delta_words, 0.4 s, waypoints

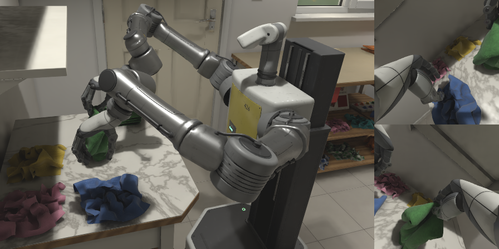R -273 485 935, -36 93 -12, -88 -38 -29, 0, tips 18 48 132, 25 63 136, 6 62 134, -11 58 131. L -216 513 732, 0 100 0, 99 0 14, 39, tips 14 -23 134, 25 -78 135, 7 -78 135, -12 -79 132. Base. Camera 1457, 2 49 87, 100 -5 0

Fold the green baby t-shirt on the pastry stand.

R right 18 down 31 away 4 tipright 1t501516493i498487495m500497498r500500500 L right 0 close 1t500500500i500500500m500501500r500500500 B500500500
